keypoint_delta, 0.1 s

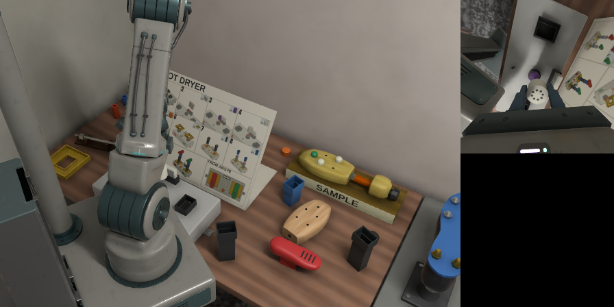R -189 924 926, 0 100 0, 15 0 99, 40. Base. Camera 1059, 0 68 73, 100 -1 0

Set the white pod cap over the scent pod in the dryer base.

R493508497508499505490499497
